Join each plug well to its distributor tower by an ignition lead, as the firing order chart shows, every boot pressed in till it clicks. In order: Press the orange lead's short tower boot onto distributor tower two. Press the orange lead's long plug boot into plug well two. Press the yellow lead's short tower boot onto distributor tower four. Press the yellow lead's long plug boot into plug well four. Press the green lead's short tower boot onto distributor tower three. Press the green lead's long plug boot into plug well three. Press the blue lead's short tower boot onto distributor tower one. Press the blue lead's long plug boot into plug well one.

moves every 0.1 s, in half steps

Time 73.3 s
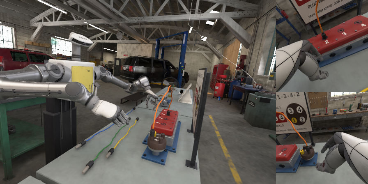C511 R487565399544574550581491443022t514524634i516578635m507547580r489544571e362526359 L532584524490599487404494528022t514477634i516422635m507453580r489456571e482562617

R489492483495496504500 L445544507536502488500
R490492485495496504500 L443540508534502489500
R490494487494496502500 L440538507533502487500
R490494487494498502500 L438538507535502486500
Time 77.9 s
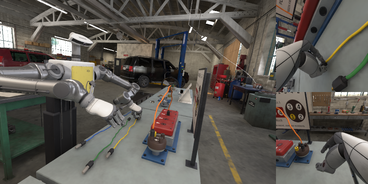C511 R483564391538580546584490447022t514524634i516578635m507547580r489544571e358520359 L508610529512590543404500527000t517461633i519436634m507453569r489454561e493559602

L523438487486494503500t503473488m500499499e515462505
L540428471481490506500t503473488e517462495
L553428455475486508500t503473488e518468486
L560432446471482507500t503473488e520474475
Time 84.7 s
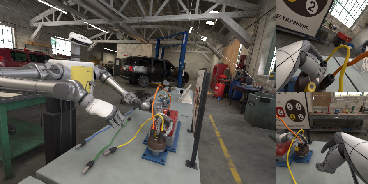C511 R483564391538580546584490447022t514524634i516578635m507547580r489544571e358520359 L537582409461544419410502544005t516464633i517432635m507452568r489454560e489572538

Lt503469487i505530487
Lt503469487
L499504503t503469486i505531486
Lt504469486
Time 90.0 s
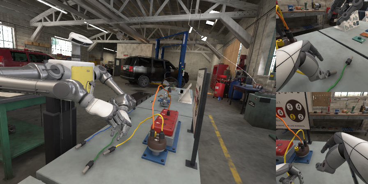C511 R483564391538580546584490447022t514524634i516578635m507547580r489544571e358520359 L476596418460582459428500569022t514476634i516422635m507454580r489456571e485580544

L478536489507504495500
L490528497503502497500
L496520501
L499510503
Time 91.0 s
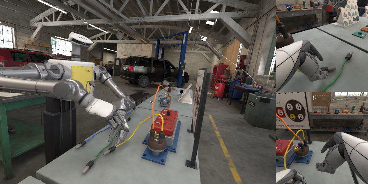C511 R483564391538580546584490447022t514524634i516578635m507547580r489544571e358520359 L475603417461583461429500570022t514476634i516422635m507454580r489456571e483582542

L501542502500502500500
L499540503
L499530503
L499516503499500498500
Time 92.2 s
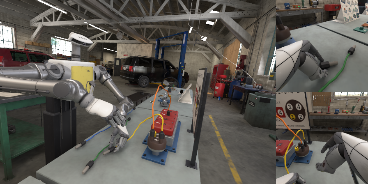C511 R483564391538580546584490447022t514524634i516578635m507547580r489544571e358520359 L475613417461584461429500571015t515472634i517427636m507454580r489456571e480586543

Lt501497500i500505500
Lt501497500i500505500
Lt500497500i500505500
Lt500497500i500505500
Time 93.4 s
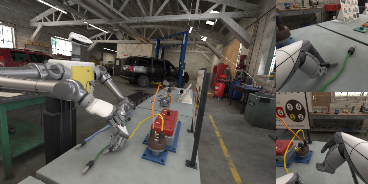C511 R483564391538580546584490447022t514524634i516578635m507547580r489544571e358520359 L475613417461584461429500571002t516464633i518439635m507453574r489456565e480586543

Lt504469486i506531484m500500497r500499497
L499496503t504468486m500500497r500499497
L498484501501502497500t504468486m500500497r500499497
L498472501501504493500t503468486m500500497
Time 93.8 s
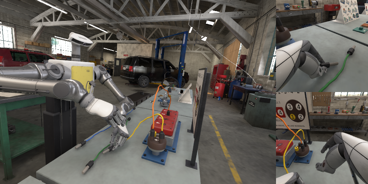C511 R483564391538580546584490447022t514524634i516578635m507547580r489544571e358520359 L475611417462584462430501572002t516464633i517439635m507453570r489454561e481585543

L505468502507506484500t503468486m500499498r500499498
L512472504512510476500t503468486m500499498
L523472508514514471500t503468486m500499499e541442484
L535468516513516469500t503468486
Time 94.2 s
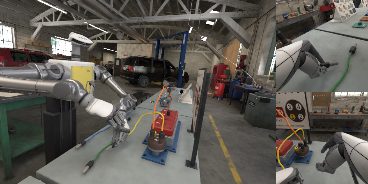C511 R483564391538580546584490447022t514524634i516578635m507547580r489544571e358520359 L479605418476593473437507577002t516464633i517439635m507452568r489454560e487577540

L552458527513516469500t503468486
L562448536513516469500t503468486
L568440540512516470500t503468486
L570436541512516471500t503468486
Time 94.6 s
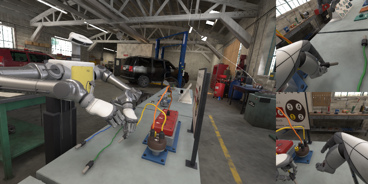C511 R483564391538580546584490447022t514524634i516578635m507547580r489544571e358520359 L494594426496599483449512585002t516464633i517439635m507452568r489454560e497562543

L569432539512514471500t503468486
L567430538514514471500t503468486e536414520
L567432538513514469500t503468486e532414522
L568432540513514469500t503468486
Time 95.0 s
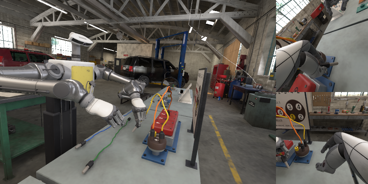C511 R483564391538580546584490447022t514524634i516578635m507547580r489544571e358520359 L510580435517598493461514591002t516464633i517439635m507452568r489454560e505544549

L570438541513514469500t503468486
L573442542513512469500t503468486
L576452545515512468500t503468486
L581460545515512468500t503468486
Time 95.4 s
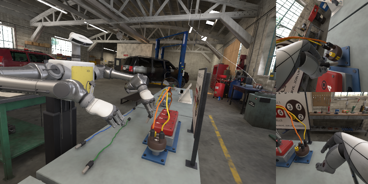C511 R483564391538580546584490447022t514524634i516578635m507547580r489544571e358520359 L527568444540592500473511596002t516464633i517439635m507452568r489454560e508531556

L578476544513510469500t503468486
L568488542513510469500t503468486
L552498533513512469500t503468486
L538506526513512469500t503468486
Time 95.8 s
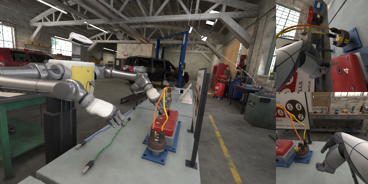C511 R483564391538580546584490447022t514524634i516578635m507547580r489544571e358520359 L542566452560580505484506599002t516464633i517439635m507452568r489454560e509526562

L522510517512512471500t503468486
L513514512513512473500t503468486
L510514509509508479500t503468486e499506498
L509512505504506488500t503468486e499506498
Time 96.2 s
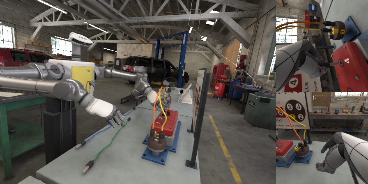C511 R483564391538580546584490447022t514524634i516578635m507547580r489544571e358520359 L546569454574567506492500600002t516464633i517439635m507452568r489454560e509527564

L506508504t503468486i506531484
Lt503468486
Lt503468486
Lt504467486i506532484
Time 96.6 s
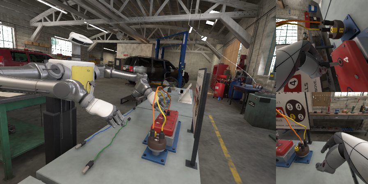C511 R483564391538580546584490447022t514524634i516578635m507547580r489544571e358519359 L547570454574567505493500600003t516464634i518438635m507452568r489454560e509528564

Lt504467486
Lt504467486i506533483
Lt504466486i507534483
Lt504466486
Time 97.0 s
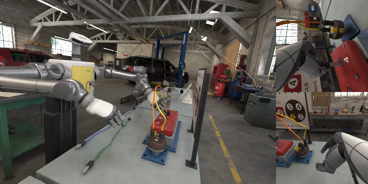C511 R483564391538580546584490447022t514524634i516578635m507547580r489544571e358519359 L547570454574567505493500600005t516466634i517437636m507452568r489454560e509528564

Lt504465485
Lt504465485i507535482
Lt504464485
Lt504464485
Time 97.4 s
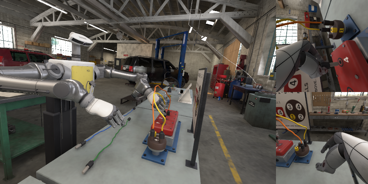C511 R483564391538580546584490447022t514524634i516578635m507547580r489544571e358519359 L547570454574567505493500600006t516467635i517437636m507452568r489454560e509528564

Lt504464485
Lt505463484
Lt505463484
Lt505462484
Lt505462484
Lt505462484
Lt505462484
Lt505462484
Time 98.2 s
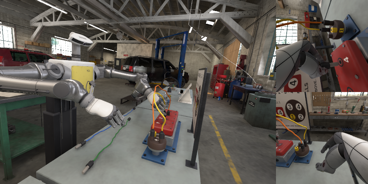C511 R483564391538580546584490447022t514524634i516578635m507547580r489544571e358519359 L547570454574567505493500600007t516468635i517436636m507452568r489454560e509528564

Lt505462484
Lt505462484
Lt505462484
Lt505462484
Lt505462484
Lt505462484
Lt505462484
Lt505462484
Lt505462484
L499500503t505462484
L498504501497500499500t505462484
L500506500495500498500t505462484
L500506500493500499500t505462484
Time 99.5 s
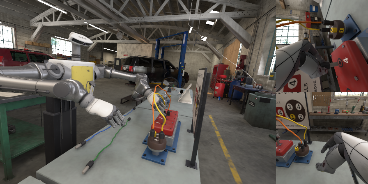C511 R483564391538580546584490447022t514524634i516578635m507547580r489544571e358519359 L547571454575566504493502600007t516468635i517436636m507452568r489454560e509529564

L498508501t505462484
L499510503t505462484
L499508503t505462484
L499510503t505462484
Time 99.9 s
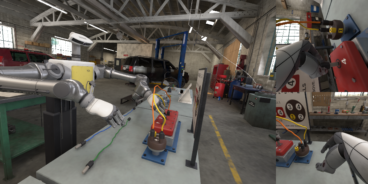C511 R483564391538580546584490447022t514524634i516578635m507547580r489544571e358519359 L547573453575566503493504600007t516468635i517436636m507452568r489454560e508532565

L499510503t505462484
L499510503t505462484
L497510503t505462484
L497510503t505462484
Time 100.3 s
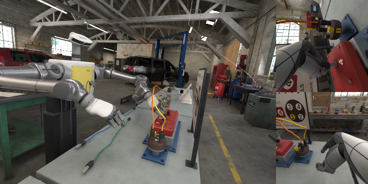C511 R483564391538580546584490447022t514524634i516578635m507547580r489544571e358519359 L547576453575566503493504600007t516468635i517436636m507452568r489454560e508534565

L499508503t505462484
L499508503t505462484
L499510503t505462484
L499514503t505462484
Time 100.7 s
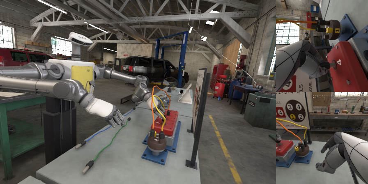C511 R483564391538580546584490447022t514524634i516578635m507547580r489544571e358519359 L547577453575566503493504600007t516468635i517436636m507452568r489454560e508536565

L500516504t505462484
L501518504t505462484
L501516504t505462484
L500518504t505462484
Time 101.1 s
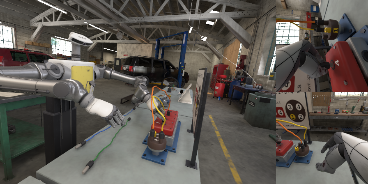C511 R483564391538580546584490447022t514524634i516578635m507547580r489544571e358520359 L547579453575566503493504600007t516468635i517436636m507452568r489454560e508537564

L500522504t505462484
L501526504t504462484
L501528504t505462484
L501532504t505462484
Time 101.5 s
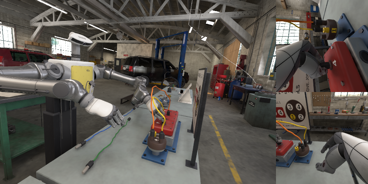C511 R483564391538580546584490447022t514524634i516578635m507547580r489544571e358520359 L547581453575566503493504600007t516468635i517436636m507452568r489454560e507539564

L501526502t505462484
L499522503t505462484
L500522504t505462484e499506498
L500526504t504462484
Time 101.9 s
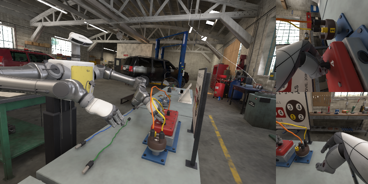C511 R482564391538580546584490447022t514524634i516578635m507547580r489544571e358520359 L547583453576565503493504600007t516468635i517436636m507452568r489454560e507540564

L500530504t505462484
L500534504t505462484
L500540504t505462484
L501500502501500502500t505462484
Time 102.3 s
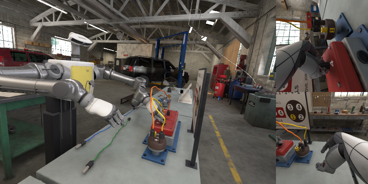C511 R482564391538580546584490447022t514524634i516578635m507547580r489544571e358520359 L547583453576565503493504600007t516467635i517436636m507452568r489454560e507540564

Lt505462484
Lt505462484
Lt505462484
Lt505462484
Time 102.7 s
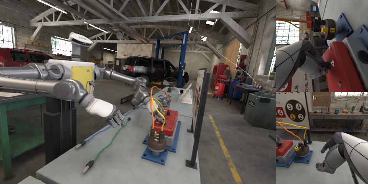C511 R483564391538580546584490447022t514524634i516578635m507547580r489544571e358520359 L547583453576565503493504600007t515468635i517436636m507452568r489454560e507539564

Lt505462484
L499498503t505462484
Lt505462484
Lt505462484
Lt505462484i507536482
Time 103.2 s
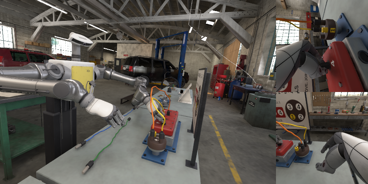C511 R483564391538580546584490447022t514524634i516578635m507547580r489544571e358520359 L547582453576565503493504600007t515468635i517436636m507452568r489454560e507539564

Lt503472490i504526489
L499502503t501492498i501508498
L500504504501500502500t500501500i499500500
Li499500500
L500502504501500502500t500501500i499500499
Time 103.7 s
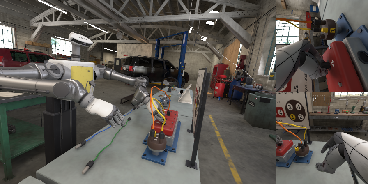C511 R483564391538580546584490447022t514524634i516578635m507547580r489544571e358520359 L547583453575566503493504600011t515470635i517434637m507452568r489454560e507539564

Li499500499
Lt500503499i499498499
Lt499505499i499493499m500500502r500501504
L499498503t499506500i499490499m500500505r500503507
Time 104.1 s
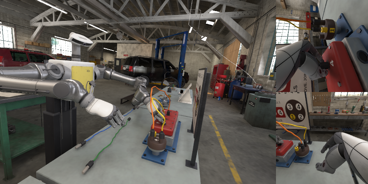C511 R483564391538580546584490447022t514524634i516578635m507547580r489544571e358520359 L547583453575566503493503600015t515473634i516431636m507452568r489454561e507539565

Lt499506500i500490500m500501504r501503507
Lt499503500i500495500m499501507r500501506
Lt500500499m499500506r500500506
Lt500499500m500500506r500500505
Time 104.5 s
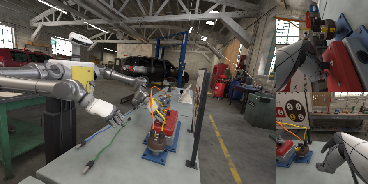C511 R483564391538580546584490447022t514524634i516578635m507547580r489544571e358520359 L547583453575566503493503600024t514477634i516422635m507453576r489457570e507539564

Li500501500m500500502r500500504
Lm500500502
Lr500499502
R500500511 L497496503r500499501
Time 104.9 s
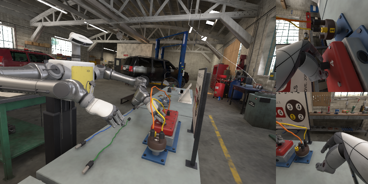C511 R483564391538580546584490447022t514524634i516578635m507547580r489544571e358520359 L547583453575566503493504600023t514477634i516422635m507453580r489457573e507539564

R501506536500498500500 L490490502
R504512565501496502500 L481482501r500500499
R510518589500494506500 L468472502
R511520603502494510500 L455464505499498503500r500500498
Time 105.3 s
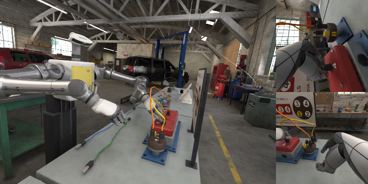C511 R484568406534581548586493450022t514524634i516578635m507547580r489544571e364524358 L542579453575566503493504600023t514477634i516422635m507453580r489456573e508538565

R511520610506494515500 L438458512498494505500
R511520610508494520500 L429456522497492510500r500500499
R511518608511494528500 L432458536493486516500e503480514
R511518610513494532500 L442464549492482523500e503480523
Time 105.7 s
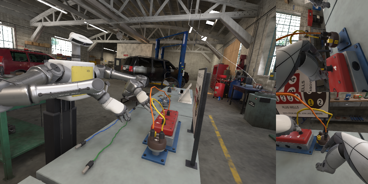C511 R486572429518582555588512454022t514524634i516578635m507547580r489544571e382534360 L527570459568573505485507599023t514477634i516422635m507453580r489456571e508534566

R511518610513494532500 L459468559493480525500e501486534
R511520610512494530500 L474472564493480525500e499488546
R510520610510494524500 L492470572492480523500e497478557
R508522611507494519500 L511470575493482520500
